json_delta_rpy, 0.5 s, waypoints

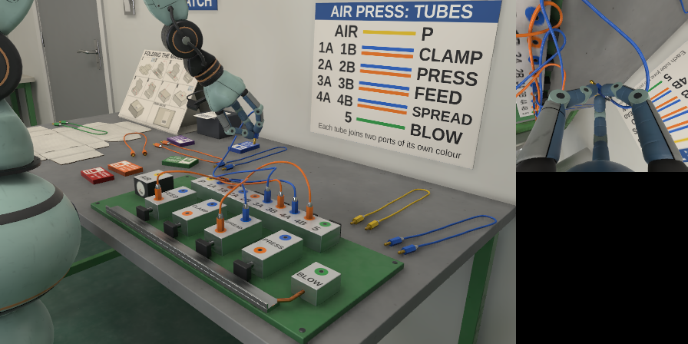R 432 -225 157, 51 -33 -79, 79 -18 58, 8, tips 0 -16 147, 11 1 145, -9 1 144. Base. Camera -382 -778 406, 78 52 -34, 55 -83 0

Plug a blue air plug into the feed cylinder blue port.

{"arm": {"position": {"x": -46.4, "y": 26.8, "z": 1.9}, "rotation": {"roll": 5.6, "pitch": -10.1, "yaw": -31.7}, "grip": 0.00, "thumb": {"thumb_x": 0.0, "thumb_y": 0.1, "thumb_z": 0.0}, "index": {"index_x": -14.2, "index_y": -0.9, "index_z": -6.7}, "middle": {"middle_x": 14.6, "middle_y": -1.5, "middle_z": -7.9}}, "base": {"forward": -0.1, "left": -0.1, "turn_left": 0.0}}
